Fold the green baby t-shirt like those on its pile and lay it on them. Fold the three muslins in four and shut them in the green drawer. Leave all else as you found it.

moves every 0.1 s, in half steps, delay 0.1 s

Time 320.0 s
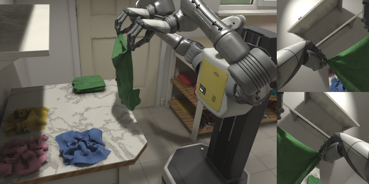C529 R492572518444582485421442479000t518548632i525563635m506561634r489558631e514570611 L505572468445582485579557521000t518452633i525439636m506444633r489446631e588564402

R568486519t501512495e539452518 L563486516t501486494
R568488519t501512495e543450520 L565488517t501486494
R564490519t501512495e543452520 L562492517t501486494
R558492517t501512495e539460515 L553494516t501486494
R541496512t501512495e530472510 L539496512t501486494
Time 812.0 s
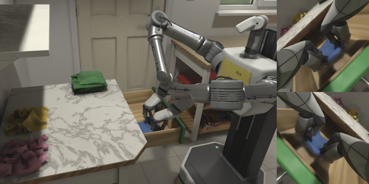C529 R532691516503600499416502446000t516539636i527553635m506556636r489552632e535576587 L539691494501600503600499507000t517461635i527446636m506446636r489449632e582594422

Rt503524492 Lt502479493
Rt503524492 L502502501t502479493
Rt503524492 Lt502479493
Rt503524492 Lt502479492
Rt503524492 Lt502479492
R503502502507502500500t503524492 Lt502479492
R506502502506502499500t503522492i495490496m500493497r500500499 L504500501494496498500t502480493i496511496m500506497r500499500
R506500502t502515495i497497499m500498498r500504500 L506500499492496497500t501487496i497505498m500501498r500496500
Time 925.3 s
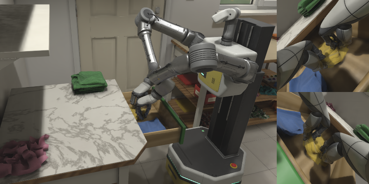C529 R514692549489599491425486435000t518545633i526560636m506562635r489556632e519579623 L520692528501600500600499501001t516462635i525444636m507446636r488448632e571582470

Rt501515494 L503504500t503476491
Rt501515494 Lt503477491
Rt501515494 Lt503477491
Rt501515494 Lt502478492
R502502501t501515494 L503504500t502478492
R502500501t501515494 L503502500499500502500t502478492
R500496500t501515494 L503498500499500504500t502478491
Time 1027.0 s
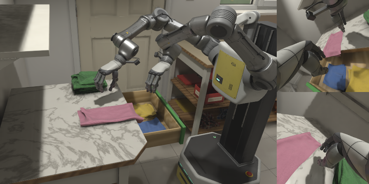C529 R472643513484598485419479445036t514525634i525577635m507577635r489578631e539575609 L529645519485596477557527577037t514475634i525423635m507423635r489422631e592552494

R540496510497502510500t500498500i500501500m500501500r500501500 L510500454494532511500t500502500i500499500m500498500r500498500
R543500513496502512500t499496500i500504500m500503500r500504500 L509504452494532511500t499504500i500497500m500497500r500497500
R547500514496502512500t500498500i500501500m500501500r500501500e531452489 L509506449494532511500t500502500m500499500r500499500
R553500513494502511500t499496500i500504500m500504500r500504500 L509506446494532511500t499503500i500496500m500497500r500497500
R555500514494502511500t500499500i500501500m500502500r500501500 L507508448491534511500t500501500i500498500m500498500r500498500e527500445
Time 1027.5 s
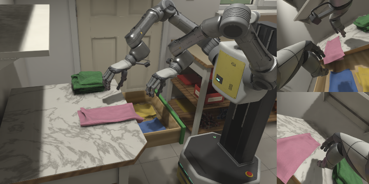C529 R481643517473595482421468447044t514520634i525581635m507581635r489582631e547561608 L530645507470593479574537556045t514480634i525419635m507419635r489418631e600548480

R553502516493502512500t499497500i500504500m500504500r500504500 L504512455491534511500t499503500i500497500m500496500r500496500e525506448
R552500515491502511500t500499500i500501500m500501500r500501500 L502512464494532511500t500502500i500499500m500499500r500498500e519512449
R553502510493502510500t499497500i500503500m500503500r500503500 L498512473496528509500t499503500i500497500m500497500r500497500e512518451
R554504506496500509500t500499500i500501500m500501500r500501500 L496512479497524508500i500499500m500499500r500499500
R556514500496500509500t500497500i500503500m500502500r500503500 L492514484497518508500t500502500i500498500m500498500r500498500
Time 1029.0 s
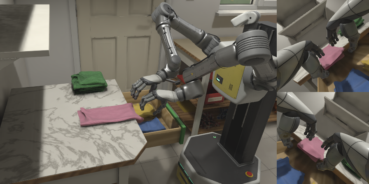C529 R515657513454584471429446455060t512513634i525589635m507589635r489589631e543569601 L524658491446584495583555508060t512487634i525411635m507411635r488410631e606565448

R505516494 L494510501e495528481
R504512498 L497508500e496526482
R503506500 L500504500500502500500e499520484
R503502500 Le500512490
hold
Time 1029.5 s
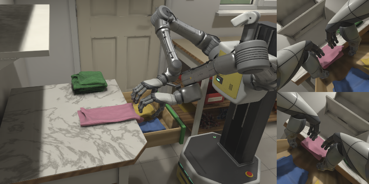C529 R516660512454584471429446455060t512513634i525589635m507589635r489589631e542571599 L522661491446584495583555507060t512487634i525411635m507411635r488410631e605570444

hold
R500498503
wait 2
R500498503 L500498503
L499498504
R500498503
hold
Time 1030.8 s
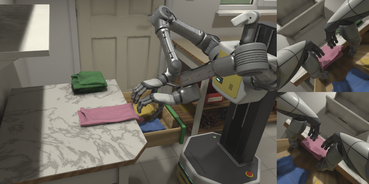C529 R515661512454584471429446454060t512513634i525589635m507589635r489589631e542572599 L521662491446584496584554507063t512489634i525409635m507410635r488409631e605571444

L482508497t499504500i500497500m500496500r500496500e492526491
L483506499t500501500i500499500m500499500r500499500e492524491
L481506498t499505500i500495500m500495500r500495500
L480504497t500501500i500499500m499499500r500499500
L477504497t499504500i500496500m499496500r500496500
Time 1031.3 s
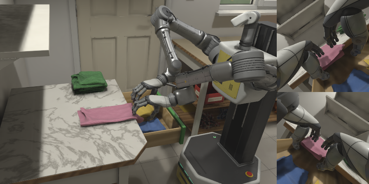C529 R515661512454584471429446454060t512513634i525589635m507589635r489589631e542572599 L515664490446584495584554508074t511494634i525404635m507404635r488403631e603577442

L475504496t500502500i500499500m500499500r500499500
L474502495t499505500i500495500m500495500r500495500
L474500495t500502500i500498500m500498500r500498500
L472500497t499504500i500495500m500495500r500495500
L475500496t499506500i500494500m500494500r500494500
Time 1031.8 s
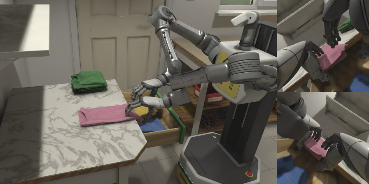C529 R515661512454584471429446454060t512513634i525589635m507589635r489589631e542572599 L508665488446584495584554508082t511498634i525400635m506400635r488399632e600579443

L477498497t499507500i500493500m500493500r500493500
L478496496t500501500i500499500m500499500r500499500
L485496496t500501500i500499500m500499500r500499500
L494496498i500502500m500502500r500501500
L500496500t500498500i500502500m500502500r500502500
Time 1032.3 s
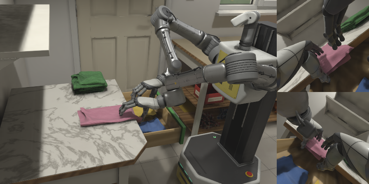C529 R515661512454584471429446454060t512513634i525589635m507589635r489589631e542572599 L503665487446584495584554508092t510503634i525395635m506395635r488394632e599580444

L503494502t500496500i500503500r500506500
L506494502t500501500r501500500
L508492503t500499499i500504500m500504500r500502500
L509494502t500497500i500505500m500505500r500504500
L509492502i500505500m500505500r500504500
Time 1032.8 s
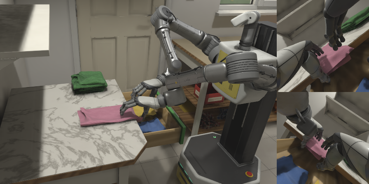C529 R515661512454584471429446454060t512513634i525589635m507589635r489589631e542572599 L504664488446584495584554508086t510501634i525400635m506399635r489397632e599579444

L509494502t501496500i500505500m500505500r500504500
L508494503t501495500i500505500m500505500r500504500
L508494503t501492500i500505500m500505500r500504500
L506494502t501496500i500505500m500505500r500504500
L508494503t501496500i500505500m500505500r500505500
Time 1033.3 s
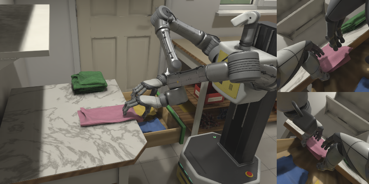C529 R515661512454584471429446454060t512513634i525589635m507589635r489589631e542572599 L506663488446584495583555508068t512492634i525408635m506408635r489405632e601578443

L508496503t501496500i500505500m500505500
L508496503i500505500m500505500r500505500
L508496503t501495500i500505500m500505500r500505500
L508494503t501496500i500505500m500505500r500505500
L509494502t501495500i500505500m500505500r500505500
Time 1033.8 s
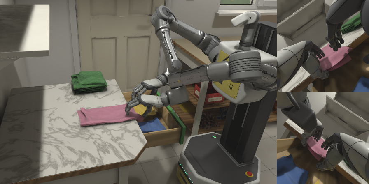C529 R515661512454584471429446454060t512513634i525589635m507589635r489589631e542572599 L507663488446584495584554508056t512487634i525415635m506415635r489412632e601578443

L509496502t501496500i500505500m500505500r500505500
L507496500t501495500i500505500m500505500r500505500
L506496502t501496500i500504500m500505500r500505500
L508496503t501495500i500505500m500505500r500506500
L508496503t501496500i500504500m500505500r500506500
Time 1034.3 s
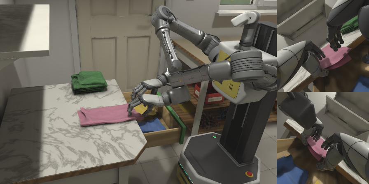C529 R515661512454584471429446454060t512513634i525589635m507589635r489589631e542572599 L509662488446584495584554508042t513481634i525423635m506422635r489420632e602577443

L508496503t501495500i500505500m500505500r500506500
L508496503t501493500i500504500m500505500r500506500
L508498503t501495500i500505500m500505500r500506500
L506498502t501496500i500505500m500504500r500505500
L506498502t501495500i500505500m500505500r500505500
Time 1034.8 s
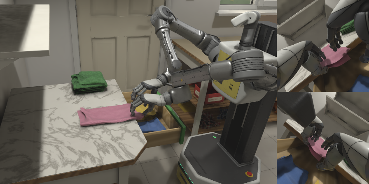C529 R515661512454584471429446454060t512513634i525589635m507589635r489589631e542572599 L510661489446584495583554508027t515473634i525430635m506430635r489429632e603577442

L506498502i500505500m500504500r500505500
L506498502t501495500i500505500m500505500r500505500
L507498500t501496500i500505500m500505500r500505500
L507498500t501496500i500505500m500505500r500505500
L506498502t501496500i500505500m500505500r500506500
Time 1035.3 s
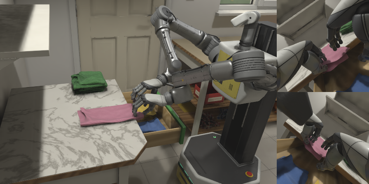C529 R515661512454584471429446454060t512513634i525589635m507589635r489589631e542572599 L512661489446584495584554508011t516466634i525438636m506438636r489438632e604577442

L506498502t501496500i500505500m500505500r500506500
Lt501496500i500506500m500505500r500506499
Lt501496501i500506500m500505500r500506499
Lt501496501i500506499m500505500r500506500
Lt501495500m500505500r500504500
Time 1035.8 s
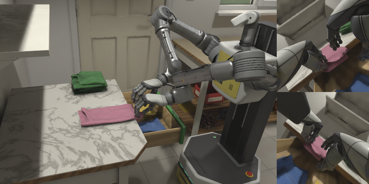C529 R515661512454584471429446454060t512513634i525589635m507589635r489589631e542572599 L512661489446584495584554508000t517461635i525445636m506445636r489446631e604576441

Lt501493499
Lt501492499
Lt501495499i499503499m500502499
Lt501488496i498507497m500504497
Lt502482493i497510496m500506496
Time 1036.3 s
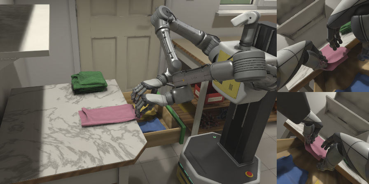C529 R515661512454584471429446454060t512513634i525589635m507589635r489589631e542572599 L512661489446584495584554508000t517459635i525447635m506447636r489449631e604576441

Lt502479492i497512495m500507496
Lt502479492
Lt502480493
Lt502480493i495509496
Lt502480493
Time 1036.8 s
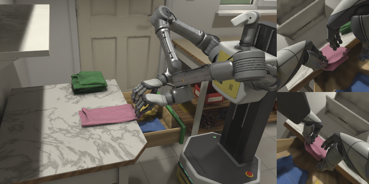C529 R515661512454584471429446454060t512513634i525589635m507589635r489589631e542572599 L512661489446584495584554508000t517457635i528449635m508447636r489449631e604576441

Lt502480493
R500494503 Lt502481493i496511496
R499490504t500501500i500499500m500499500r500499500 Lt502481492
R497480508501498498500t500503500i500498500 L502496501t502481492
R494468508t500501500i500499500 L502494501t502480492
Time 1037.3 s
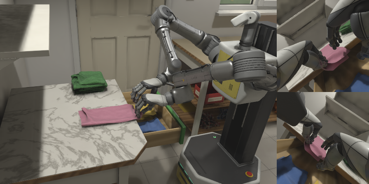C529 R515659512455584471429446454058t513514634i525588635m507589635r489589631e543570601 L512661489446584495584554508000t517457635i525448635m508447636r489449631e604576441

R488460509501496498500t500503500i500497500m500497500r500497500 L502494501t502480493
R484462508502496497500t500505500m500498500r500495500 L502494501t502480493
R475466506502496497500t500499500i500499500m499500500r500499500 L502494501t502480493
R472474501502498497500t500502500i500498500m500497500r500498500 L500492500t502480493
R462480496502498497500i500499500m500499500r500497500 L500492500t502480493
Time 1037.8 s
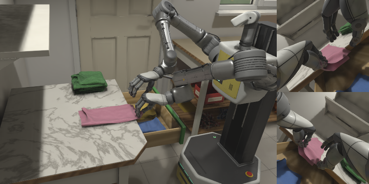C529 R511651513457586471430448451054t513516634i525586635m506587635r489586631e545565606 L512660489446584495584554508000t517457635i525448635m508447636r489449631e604576441

R453484492501498496500t500508499i500496500m500498500r500495500 L498494499t502480493
R441486488501498496500t500501500i500498500m500498500r500499500 L498494499t502480492
R435488486502500497500t500503500i500496500m500495500r500497500e501502486 L497494500t502480492
R432488483502500497500t500502500i500496500m500495500r500497500e501502476 L496494499t502480492
R433490482502500497500t500501500i500499500m499500500r500496500 L496494499t502480493
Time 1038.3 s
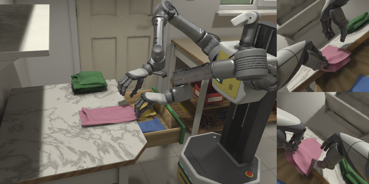C529 R495648510461588473428453449043t514521634i525581635m507581635r489580631e546564606 L511659488446584495584554508000t517457635i525448635m508447636r489449631e605575442

R435492480502500497500t500506500i500497500m500499500 Lt502480493
R439496481t500501500i500498500m500498500 L498498499t502480493
R442498481501500498500i500499500m500499500r500499500 L498498499t502480492
R440500479501500498500t500505499i500497500m500498500r500498500 L497496498t502480492
R439500478t500501500i500498500m500498500 L496496499t502480492
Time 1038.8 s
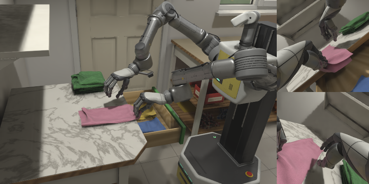C529 R478647504464590475427456448038t514524634i525578635m506580635r489578631e545567598 L510659488446584495584554508000t517457635i525448635m508447636r489449631e605575442

R437502477500500500500t500501500i500499500m500499500 L496498499t502480493
R438504475501500498500t500506499i500496499m500497499e485548461 L497498500t502480493
R441504475t500500501i500498500m500498500r500499500e474564475 L497498500t502480493
R443506476500502500500t500501500i500499500m500499500e471574483 L496498499t502480493
R447506477498502499500t500504499i500498500m500498500r500498500e472578484 Lt502480492
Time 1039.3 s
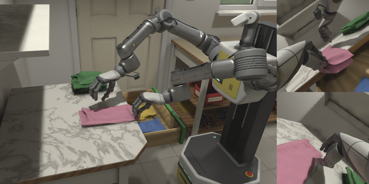C529 R463649498465591476426458447031t515528634i525574635m506576635r489576631e543575590 L509659487446584495584554508000t517457635i525448635m508447636r489449631e605575442

R453506479t500500501i500500501m500499500r500499500 L498498499t502480492
R460506480500500500500t500501500i500499500r500499500 Lt502480492
R469508484500500500500t499497500i500501500 L499496502t502480493
R477508487t500499500m500498500 Lt502480493
R484508488498500499500 Lt502480493
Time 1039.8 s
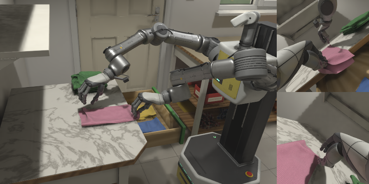C529 R452651492466591477425459448030t515528634i525574635m506575635r489574631e537594586 L508658487446584495584554508000t517457635i525448635m508447636r489449631e604575442

R489508489 Lt502480493
R493512487i500499500 Lt502480492
R494512485 Lt502480492
R495512484 Lt502480492
R497512485 Lt502480493
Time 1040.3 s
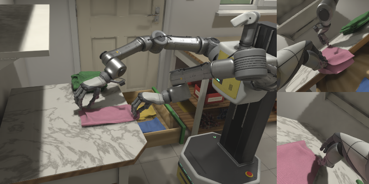C529 R449654488467591477425460448030t515528634i525573635m506573635r489574631e537602582 L508658487446584495584554508000t517457635i525448635m508447636r489449631e604575442

R500512487 Lt502480493
R503510490 Lt502480493
R506508492 Lt502480493
Lt502480492
R504500501 Lt502480492
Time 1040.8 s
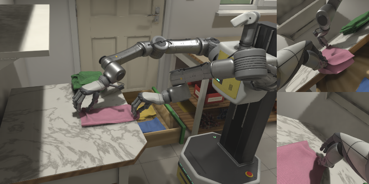C529 R448657485467591477425459448030t515528634i525573635m506573635r489574631e538608577 L508658487446584495584554508000t517457635i525448635m508447636r489449631e604575442

Lt502480492
Lt502480493
Lt502480493
Lt502480493
Lt502480492
Lt502480492
R509496504 Lt502480492
Lt502480493
Lt502480493
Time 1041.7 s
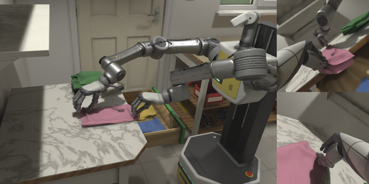C529 R449657485467591477425459448030t515528634i525573635m506573635r489574631e538607577 L508658487446584495584554508000t517457635i525448635m508447636r489449631e604575442

Lt502480493
Lt502480493
Lt502480492
R505500504 Lt502480492
R505504504 Lt502480492
R505504504 Lt502480493
R503504502 Lt502480493
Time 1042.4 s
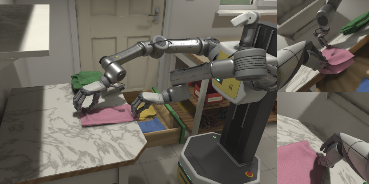C529 R449657485467591477425459448030t515528634i525573635m506573635r489574631e538608577 L508658487446584495584554508000t517457635i525448635m508447636r489449631e604575442

R503504502 Lt502480493
R505504504 Lt502480493
R505504504 Lt502480492
Lt502480492
Lt502480492
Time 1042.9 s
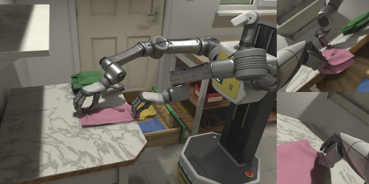C529 R449658485467591477425459448028t515529634i525573635m506573635r489574631e538608577 L508658487446584495584554508000t517457635i525448635m508447636r489449631e604575442

Rt500498500 Lt502480493
R502504501 Lt502480493
R499502502 Lt502480493
R496502499t499497501 Lt502480493
R493504500 Lt502480492
R491504498 L502498501t502480492
